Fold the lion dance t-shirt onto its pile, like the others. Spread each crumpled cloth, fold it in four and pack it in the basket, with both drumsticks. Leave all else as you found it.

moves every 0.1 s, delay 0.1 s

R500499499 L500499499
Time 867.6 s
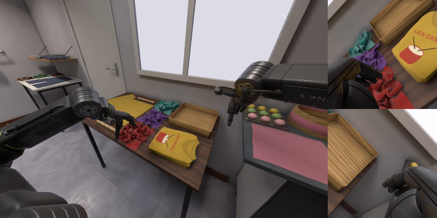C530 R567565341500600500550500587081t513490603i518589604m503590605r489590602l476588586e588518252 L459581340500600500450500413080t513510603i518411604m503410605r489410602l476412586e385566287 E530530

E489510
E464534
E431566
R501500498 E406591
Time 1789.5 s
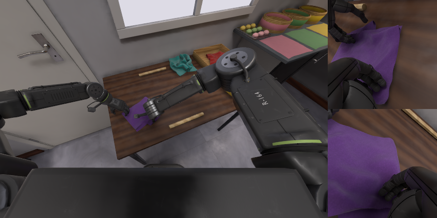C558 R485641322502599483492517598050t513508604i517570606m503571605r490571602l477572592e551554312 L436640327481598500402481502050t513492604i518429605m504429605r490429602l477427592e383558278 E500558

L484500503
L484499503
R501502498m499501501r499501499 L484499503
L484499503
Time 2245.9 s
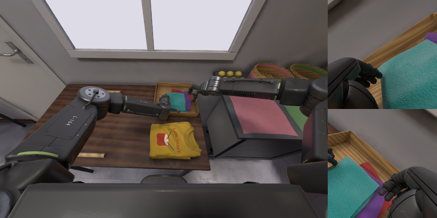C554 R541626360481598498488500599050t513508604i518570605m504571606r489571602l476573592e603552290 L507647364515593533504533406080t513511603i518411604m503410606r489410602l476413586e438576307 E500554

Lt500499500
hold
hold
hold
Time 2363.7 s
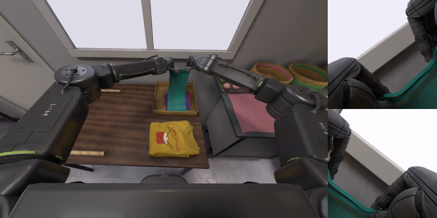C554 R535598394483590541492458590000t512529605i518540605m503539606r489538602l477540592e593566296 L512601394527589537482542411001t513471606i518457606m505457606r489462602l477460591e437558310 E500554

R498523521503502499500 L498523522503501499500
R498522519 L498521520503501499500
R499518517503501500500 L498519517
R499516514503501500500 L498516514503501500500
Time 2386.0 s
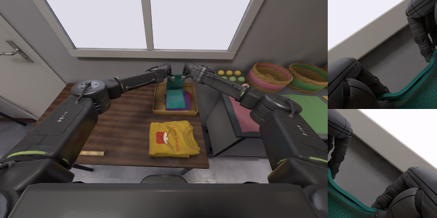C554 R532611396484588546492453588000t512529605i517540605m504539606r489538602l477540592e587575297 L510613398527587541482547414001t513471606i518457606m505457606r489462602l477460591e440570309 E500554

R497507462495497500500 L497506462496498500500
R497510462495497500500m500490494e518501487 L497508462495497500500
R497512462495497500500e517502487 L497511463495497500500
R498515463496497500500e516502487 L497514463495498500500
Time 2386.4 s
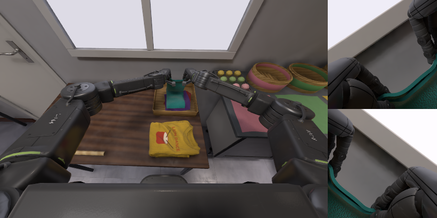C554 R532613385483589541490457590000t512529605i518540605m504539606r489538602l477540592e594576293 L509614387526588539484544412001t513471606i518457606m505457606r489462602l477460591e432571307 E500554

R498517464496498500500e514507486 L497517464496498500500
R499520466497498500500e512509486 L498519466496499500500
R499521469497499500500 L498521469497499500500
R499522472t504530486i498485492m501491495 L499521472497499500500e494512494
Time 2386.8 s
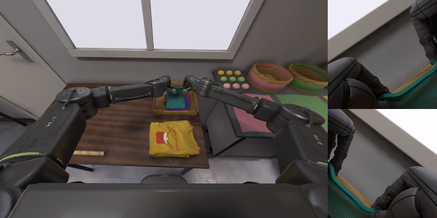C554 R531618375482591538488460591000t512529605i518540605m504539606r489538602l477540592e599577288 L508619376526590536486540410001t512471606i518458606m505457606r489462602l477460591e427574306 E500554

R499522475498499500500t503523491i498489495m500494497 L499522475e496511495
R500522478498500500500t502518494i499491496m501495497 L499521479498500500500
R499522481 L500521482
R500520484498500500500 L500520485
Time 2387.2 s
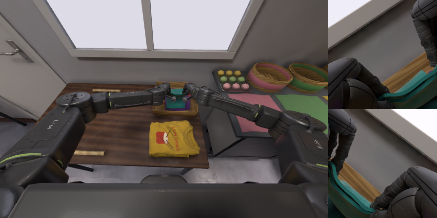C554 R531624368481591536487461591000t513529606i520539605m502539606r489538602l477540592e601581285 L508625370525590534487538409001t512471606i518458606m505457606r489462602l477460591e425578304 E500554

R500518487 L500517487499500500500
R500512491 L500512490
L499506494
hold
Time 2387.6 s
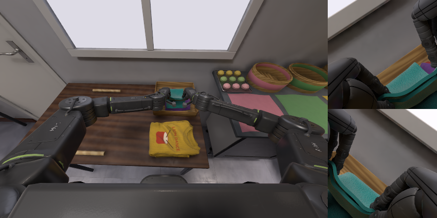C554 R531630364481592535487463592000t513528606i520539604m504539606r489538602l477540592e602584282 L508631366525591533486537408001t512471606i518458606m505457606r489462602l477460591e425581302 E500554

hold
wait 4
L500499501
hold
hold
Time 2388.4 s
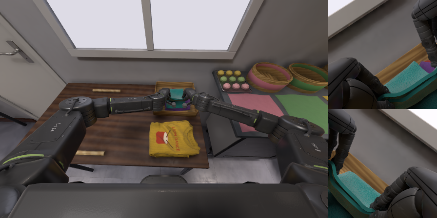C554 R531631364481592534487463592000t513528606i520539604m504539606r489538602l477540592e602584282 L508632365525591533486537408001t512471606i518458606m505457606r489462603l477460591e425582302 E500554

hold
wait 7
R499500498 L499500499
R499502498 L499502498
R499504497 L499504497
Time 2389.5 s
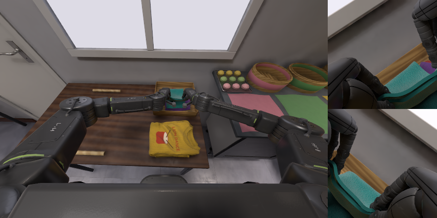C554 R531631364481592534487463592000t513528606i520539604m504539606r489538602l477540592e602584282 L508632366525591533486537408001t512471606i518458606m505457606r489462602l477460591e425582302 E500554

R499506497501500500500 L499505496
R499506496 L499506496
R499507496 L500506496
R499507496 L500506496
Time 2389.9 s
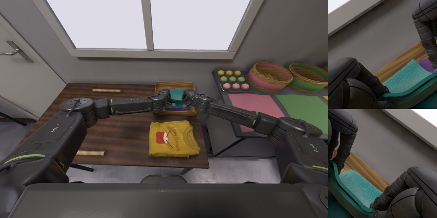C554 R531633363481592535487463592000t513528606i520539604m504539606r489538602l477540592e601585282 L508633365525591533486537408001t512471606i518458606m505457606r489462602l477460591e425583302 E500554

R500507496501500501500 L500506496501501500500
R500507496 L499507496
R500507496 L499507497
R499507496501500500500 L499507497501500500500
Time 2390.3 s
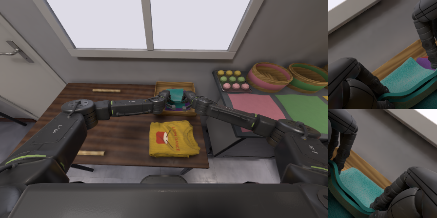C554 R531635362481591536488462592000t513528606i520539604m504539606r489538602l477540592e601587281 L508636364526591533486538409001t512471606i518458606m505457606r489462602l477460591e425584301 E500554

R499507496 L499506497
R499507496 L499506496
R499507496501500500500 L499507496501500500500
R499507497 L500507496e502503499
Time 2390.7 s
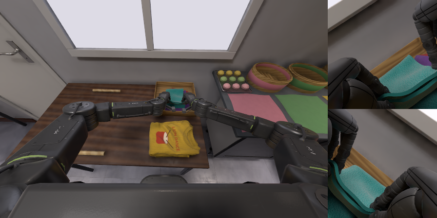C554 R531637361481591536488461591000t513528606i520539604m504539606r489538602l477540592e601589280 L508638363526590534486538409001t512471606i518458606m505457606r489462602l477460591e425586300 E500554

R499507497501500500500 L500507497501500500500e503503499
R500507497 L500507497e503503499
R500508497502500500500 L499507497502500500500e502504498
R500508497 L499507497
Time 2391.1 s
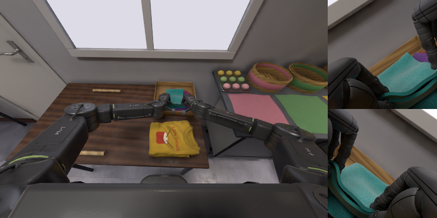C554 R531640361481591537488460591000t513528606i520539604m504539606r489538602l477540592e601590279 L508640363526590535486539409001t512471606i518458606m505457606r489462602l477460591e426587300 E500554

R499507497502500500500 L499506497502500500500
R499507497502500500500 L499507497
R499507497 L499507497502500500500
R500506497
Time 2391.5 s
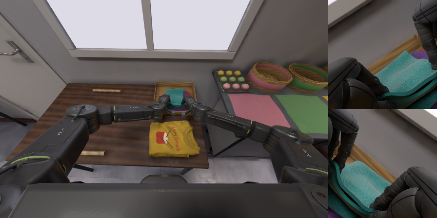C554 R531643360481590539488459590000t513528606i520539604m504539606r489538602l477540592e600592278 L508642362526589537486541410001t512471606i518458606m505457606r489462602l477460591e426589299 E500554

L500503498
hold
hold
hold
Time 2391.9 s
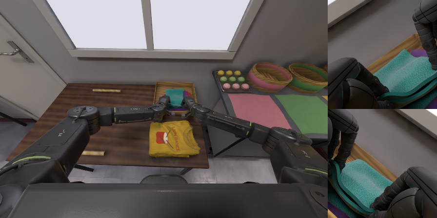C554 R531644360481590539488458590000t513528606i520539604m504539606r489538602l477540592e600593277 L508644362526589538486542410001t512471606i518458606m505457606r489462602l477460591e426590298 E500554

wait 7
Ri497493497r500501500 Lt504467483
R499499499499500500500t500512496i498499499m499501499r500506501l498505501 L499499499498500500500t503477490i499510496m499504497r500494500l499495501
R499499499497500500500t500500498i499509501m498514501r499515502l499514501 L499499498496500500500t501495497i500495500m498492500r499487501l499487501
R499499499494500500500t500493499i499515501m499515500r499520502l501518500e500490509 L499499497493500500500t500507499i500486500m498486499r500483500l500482501
R499499498492500499500t500492499i499517500r500513499l501514500 L499498497492500500500t500509499i498485499m499486499r500489500l501486500
R499498498491500499500i499514499m500508499r501507499l501507499 L499498497491500500500t500511500i498486498m500490499r501493499
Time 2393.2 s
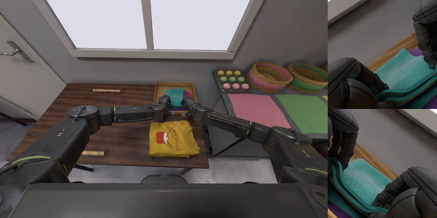C554 R531644360481591537488460591009t512527605i519547606m503550606r489551604l475552593e600593278 L508644361526590535486539409007t512471604i519452606m504450606r489450603l476449592e426589299 E500554

R499498498490500499500t500497500i499506500r501502499l501503499 L499498496490500500500t500505500i499495500m500497500r501495500l501497499
R499498498489500500500i500501500 L499499496489500500500t500501500
R499499498489500500500l500501500 L499498496489500500500i500502500r500498500
R499498498489500500500i500499500 L500498496489500499500i500502500
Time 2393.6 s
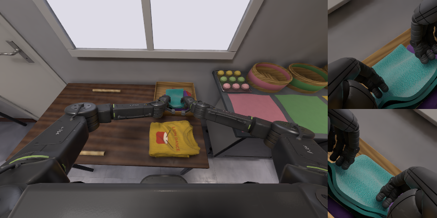C554 R531644359481594529488468594025t512520604i517559605m503557606r489558603l477559591e600589281 L508644361525593527486531406026t512480604i517440605m503441605r490443602l477441592e426587300 E500554

R499499498490500500500 L500498496490500499500
R499498498491500500500 L500498496491499499500
R499498498493500500500 L499499497493499500500
hold
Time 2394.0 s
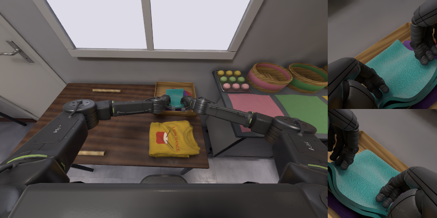C554 R530644358481597518488480597025t513520605i518558605m503558606r490558602l477560592e599585283 L508643359526595515486519403024t513479604i517443605m503442605r490442602l477441592e426584301 E500554

hold
hold
hold
Rl500501500 Lt500501500i500499500m500499500r500499500l500499500
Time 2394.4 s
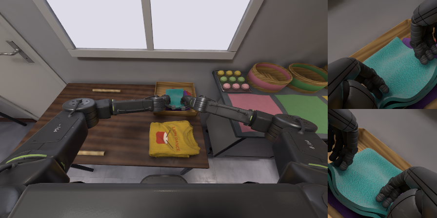C554 R530644358481597514488484598025t513520605i518558605m503558606r490558602l477560592e599584284 L508644359526596512487516402024t513479604i517442605m503442605r490442602l477440591e426583302 E500554

R500499498t500499500i500502500m500502500r500502500l500502500 L500498498t500502500i500498500m500498500r500498500l500498500
R500498496 L500497496
R500497494 L500497494m500499500e499496502
R500496493t500499500 L499496493e498496501
R499495493 L499495493
R499494495 L499494494
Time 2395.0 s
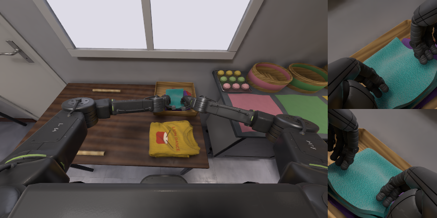C554 R530643357481597514488484598028t513520605i518560605m503560606r489560602l477561592e600584284 L508643358526596512487516402028t512481604i517441605m503440605r490440602l477439591e426582302 E500554

R499493496 L500493495
R499492497 L500492496
R500491497 L500491497
R500491498 L500491498
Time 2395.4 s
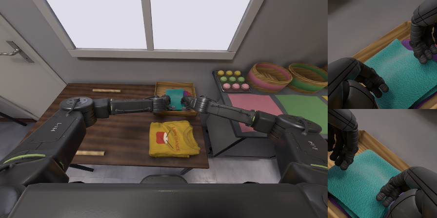C554 R530641356481597514488484598028t512519605i518560605m503560606r489560602l477561592e601584283 L508641356526596512487516402028t512481604i517441605m503440605r490440602l477439591e425582302 E500554

R500491498 L499491498
R500491498 L499491499
R500491499 L499491499
R500491499 L499491499
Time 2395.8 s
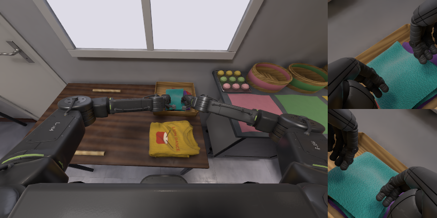C554 R530639355481597514488484598028t512519605i518560605m503560606r489560602l477561592e602582283 L508639356526596512487516402028t512481604i517441605m503440605r490440602l477439591e424581302 E500554

R500491499 L499491499
R500491499 L498491499
R500491500 L498491500
R500491500 L498491500
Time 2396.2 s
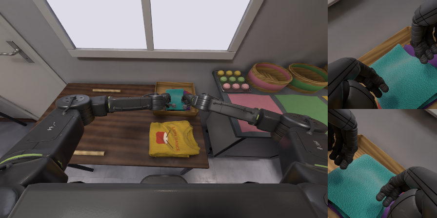C554 R531637355481597514488484598028t512519605i518560605m503560606r489560602l477561592e602581283 L508636356526596512487516402028t512481604i517441605m503440605r490440602l477439591e423579303 E500554

R501491500 L498491500
R501492499 L498492500
Re501494503
R500496499
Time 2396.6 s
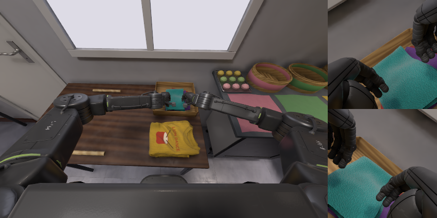C554 R531634356481597514488484598028t512519605i518560605m503560606r489560602l477561592e603580283 L507634356526596512487516402028t512481604i517441605m503440605r490440602l477439591e423578303 E500554

L500498499
hold
hold
hold
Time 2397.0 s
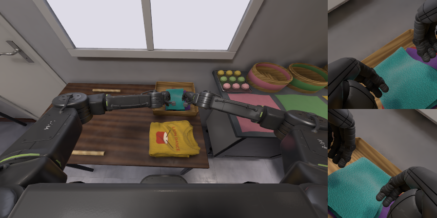C554 R531633356481597514488484598028t512519605i518560605m503560606r489560602l477561592e603579284 L507633356526596512487516402028t512481604i517441605m503440605r490440602l477439591e422578303 E500554

R500496499t500496500i500503500m500503500r500504500l500504500 L495491498500500501500t500504500i500496500m500496500r500496500l500496500e495491501
R502493498t500491500i500509500m500509500r500509500l500509500 L490482498500500502500t500510500i500490500m500491500r500490500l500492500e492485502
R503489497t500486500i500514500m500514500r500514500l501512500 L485473497500500503500t500510500i500490500m500490500r500490500l500491500e485479501
R504487496t500483500i500517500m500517500r500516500l501513499 L481468496500500503500e483478500
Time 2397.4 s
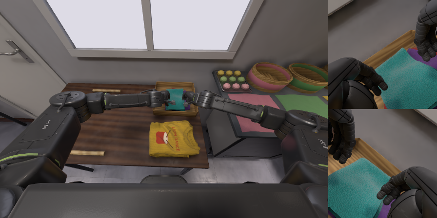C554 R531632355481597514488484598040t512514605i518566606m503566606r489566603l477568592e603578284 L506630356525596512486516402040t512487604i517434605m503434605r489433602l477433592e421576303 E500554

R504485496501500500500t500482500i500517500m500517500r500515499l500513497 L478467494500500504500e480478498
R505484496t500484499i500514499m500516500r500514499l500511496 L475469493500500504500l500498500e478479496
R505483495t500490498i500509498l500508496 L471478492501500504500e476483493
R506482495501500500500r500506500l499506497 L468487490501500504500
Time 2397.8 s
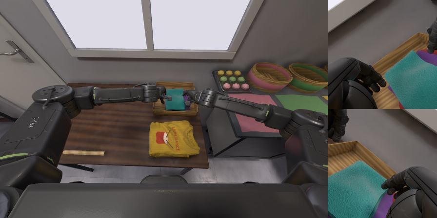C554 R533628355481597515488483598081t512493604i518587605m503587606r489585602l477583588e605576283 L499621355521597512486515402049t512492604i517430605m503430605r489429602l477428592e416570303 E500554

R506481494r500503500 L463494487500499505500
R507480494502500500500r500502500 L459499484500498505500
R508479493 L455501481500498506500
R509479493502500500500 L452503478500498506500e465493477
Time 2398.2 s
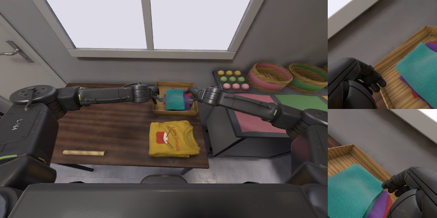C554 R535623353481597515488482598081t512490603i518586605m503589606r489590602l476588586e608574281 L490619352517598513486516402049t512492604i517430605m503430605r489429602l477427592e407566299 E500554

R510478492502500500500 L448505474500498506500
R510478492 L446506471500497506500
R510478491502500500500 L443507468500497506500
R510478491502500500500 L442508466500497506500
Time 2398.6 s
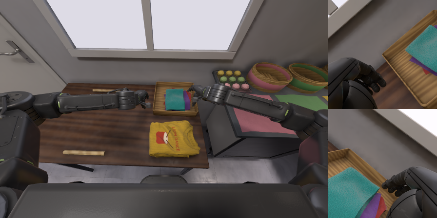C554 R538616351481597518488480597081t512490603i518586605m503589606r489590602l476588586e611571278 L472620344510598514488515402049t512492604i517430605m503430605r489429602l477427592e396565291 E500554

R511478491502500500500 L440509463499497505500
R511478490502499500500 L440509462499497505500e461492448
R512478490502499500500 L441509461499497504500e464489445
R512479489503499500500 L442510460499497503500
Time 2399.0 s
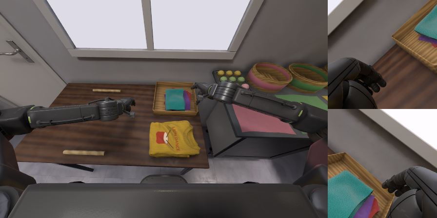C554 R541609349481596520488478597081t512490603i518587605m503589606r489590602l476588586e615567275 L454623334504599514490515402049t512492604i517430605m503430605r489429602l477427592e383564277 E500554

R513479489 L444510460499497503500
R513479488503499500500 L446510460498497502500
R513479488503499500500 L448509459497498501500
R513480488503499500500 L449509458496498501500
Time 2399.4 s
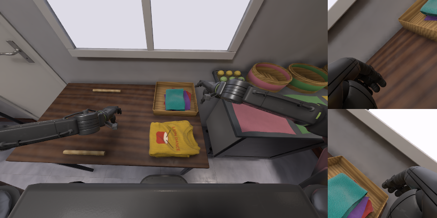C554 R545603346481596522487475596081t512490603i518587605m503589606r489590602l476588586e618564270 L437626322501599514493514401049t512492604i517430605m503430605r489429602l477427592e374561259 E500554

R512481488503499500500 L451509457495498500500
R513482488 L452509457494498501500
R513482488503499500500 L455509457493498500500
R513483488 L458510458493498500500
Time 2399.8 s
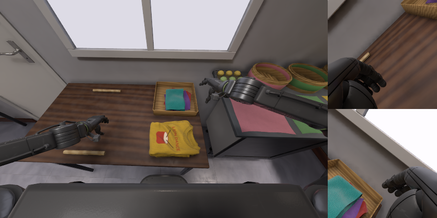C554 R549597343480595525486472595081t512490603i518587605m503589606r489590602l476588586e621561265 L422629310501600509494509401049t512492604i517430605m503430605r489429602l477427592e369556239 E500554

R512484488503499499500 L462511460493499500500
R512485488 L466512463494499501500e505486460
R511486488502499499500 L471513467
R511487489502499500500 L475514471497499500500
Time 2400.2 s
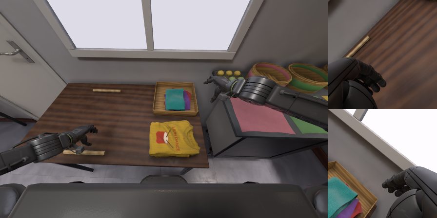C554 R553593340481594528485469594081t512490603i518588605m503589606r489590602l476588586e624559259 L410633298500600502496502400049t512492604i517430605m503430605r489429602l477427592e370550224 E500554

R510488490503499500500 L480517475
R509489490 L484520478
R509490491502499500500 L488523482
R507491492 L491524485
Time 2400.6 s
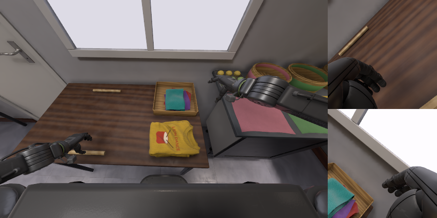C554 R556589337481594530484467593081t512490603i518588605m503589606r489590602l476588586e626557254 L404638291500600500496500400049t512492604i517430605m503430605r489429602l477427592e371548217 E500554

R505494494 L494518490
L497511494
hold
R501499499
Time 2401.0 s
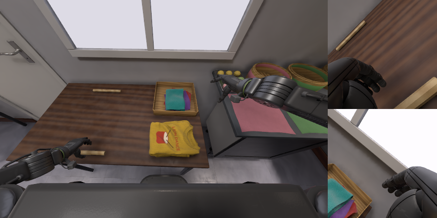C554 R557587335481593530484467593081t512490603i518588605m503589606r489590602l476588586e627555251 L402643288501600500496500400049t512492604i517430605m503430605r489429602l477427592e371550216 E500554

R501499499501500500500
hold
hold
hold
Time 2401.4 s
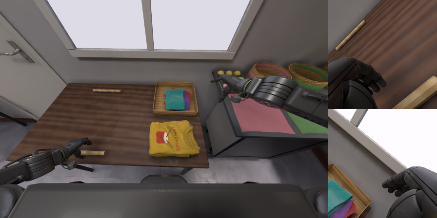C554 R557587335481593531484466593081t512490603i518588605m503589606r489590602l476588586e627555250 L402644288500600500496500400049t512492604i517430605m503430605r489429602l477427592e371550217 E500554

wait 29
L500503499t500497500i500501500m500501500r500502500l500502500
L500508499500501501500t501492500i500503500m500502500
L500513499t500497500i500501500m500501500
L500516499t500501500m500501500
L499518498500501500500
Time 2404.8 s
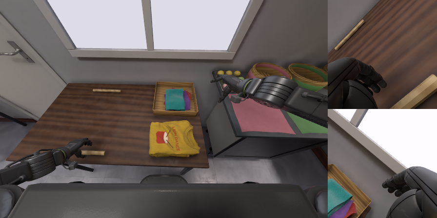C554 R557587335481593531484466593081t512490603i518588605m503589606r489590602l476588586e627555250 L402645288500600500496500400043t513487604i517432605m503431605r490431602l477429592e371551218 E500554

L499518498500501500500e497507514
L499517498e497504515
L499515499
L500510499
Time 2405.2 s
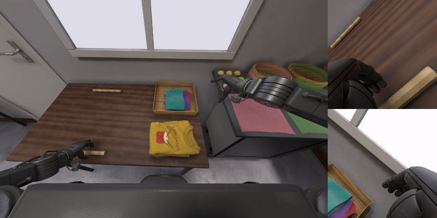C554 R557587335481593531484466593081t512490603i518588605m503589606r489590602l476588586e627555250 L402651288500600500495500400046t513490604i517431605m503431605r490431602l477429592e370553221 E500554

hold
hold
hold
hold
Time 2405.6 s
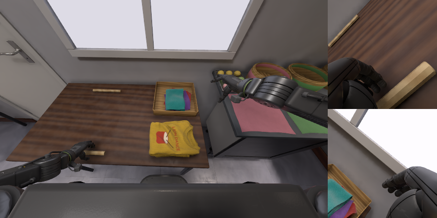C554 R557587335481593531484466593081t512490603i518588605m503589606r489590602l476588586e627555250 L402654288500600500495500400046t513490604i517431605m503431605r490431602l477429592e370554224 E500554

hold
hold
hold
L501500499
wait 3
Lt500498500i500502500m500502500r500502500l499502500
Lt500495500i500505500m500505500r500505500l499505500
Lm500505500r500505500l500505500
Lt500496500i500505500m500505500r500505500l500505500
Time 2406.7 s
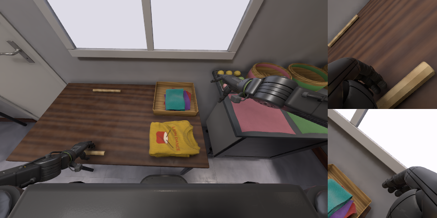C554 R557587335481593531484466593081t512490603i518588605m503589606r489590602l476588586e627555250 L402654288500600500495500400042t513488604i517433605m503433605r490433602l477432592e370554224 E500554

Lt500496500i500505500m500505500r500505500l500505500
Lt500496500i500505500m500505500r500505500l500505500
Lt500496500i500505500m500505500r500506500l500505500
Lt500496500i500505500m500505500r500506500l500505500
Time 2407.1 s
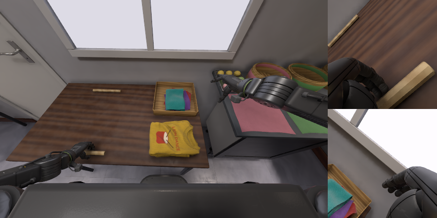C554 R557587335481593531484466593081t512490603i518588605m503589606r489590602l476588586e627555250 L402654288500600500495500400029t513482604i517440605m503440605r490440602l477439592e370554224 E500554

Lt500496500i500505500m500505500r500506500l500505500
Lt500496500i500505500m500505500r500506500l500505500
Lt500496500i500505500m500505500r500506500l500505500
Lt500496500i500505500m500505500r500506500l500505500
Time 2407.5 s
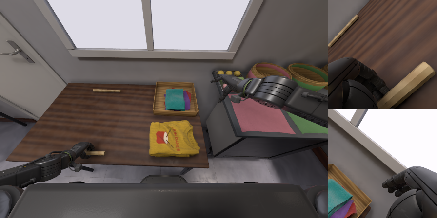C554 R557587335481593531484466593081t512490603i518588605m503589606r489590602l476588586e627555250 L402654288500600500495500400019t513478604i517446605m503446605r490447603l477445592e370554224 E500554

Lt500501500i500506500m500505500r500501499l500505500
Lt500495499i500502499m500501499r500502499l500505500
Lt501483495i500507497m500503498r500503499
Lt503471489i500511495m500505497r500503499
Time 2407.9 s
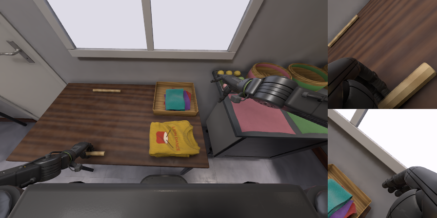C554 R557587335481593531484466593081t512490603i518588605m503589606r489590602l476588586e627555250 L402654288500600500495500400017t513479605i517449606m503449605r489450602l477451592e370554224 E500554

Lt503469487i500514494m501507497r501504498
Li499516494m501508497r501505498
Lt501472488i499517493l500501500
Lr500504499
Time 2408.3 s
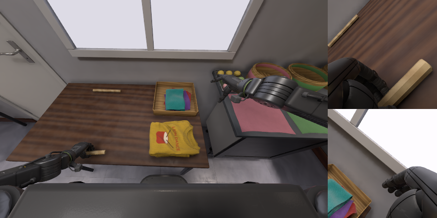C554 R557587335481593531484466593081t512490603i518588605m503589606r489590602l476588586e627555250 L402654288500600500495500400014t514475604i518448606m504449605r490450602l477452592e370554224 E500554

hold
hold
Lr501505498
hold
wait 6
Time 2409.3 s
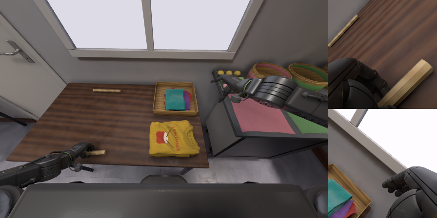C554 R557587335481593531484466593081t512490603i518588605m503589606r489590602l476588586e627555250 L402654288500600500495500400014t514476604i519449605m504449605r490450602l477453592e370554224 E500554

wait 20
Lt500473489i497518493m500509496r500506498
L501496500
L501488500
Re501500500 L502479501501501500500e501487492
L502471503
